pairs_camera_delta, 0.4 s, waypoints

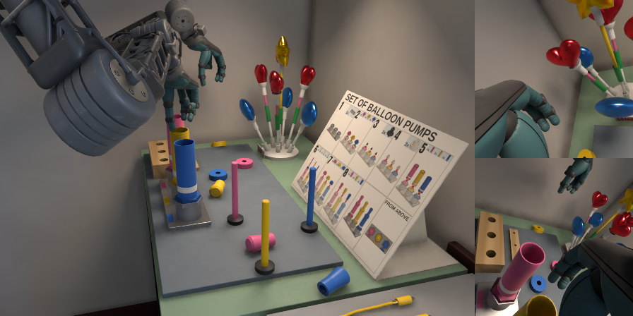R -136 -90 983, 1 92 40, 36 -38 85, 57, tips 15 11 125, 24 83 126, 7 83 126, -10 40 65. L -81 -245 1293, 1 93 38, -63 30 -72, 56, tips 15 -11 125, 23 -82 126, 6 -83 125, -10 -40 66. Base. Camera 1285, -1 -92 -38

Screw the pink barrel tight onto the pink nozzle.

R: position x=-6 y=-13 z=+14 rotation rx=-0.8 ry=-26.9 rz=-11.7 grip=+1 thumb thumb_x=+0 thumb_y=+0 thumb_z=+0 index index_x=+0 index_y=+0 index_z=+0 middle middle_x=+0 middle_y=+0 middle_z=+0 ring ring_x=+0 ring_y=+0 ring_z=+0 | L: position x=+0 y=+0 z=+0 grip=+1 thumb thumb_x=+0 thumb_y=+0 thumb_z=+0 index index_x=+0 index_y=+0 index_z=+0 middle middle_x=+0 middle_y=+0 middle_z=+0 ring ring_x=+0 ring_y=+0 ring_z=+0
